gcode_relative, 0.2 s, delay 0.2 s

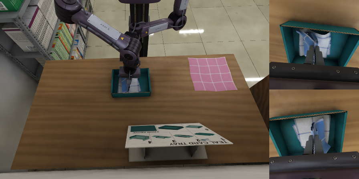R 445 -68 120, -3 -11 -99, 3 -99 11, 3. L 349 -71 119, 17 -10 -98, -3 99 -10, 3. Base. Camera 902 -12 871, -47 -2 -88, -1 100 -2

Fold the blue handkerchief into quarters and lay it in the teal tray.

T1 G91 G1 X0.1 Y14.0 Z-10.7 A-1.8 B0.0 C0.0 S2.5
T2 G91 G1 X-0.6 Y13.7 Z-10.6 A-1.4 B0.2 C0.0 S0.0
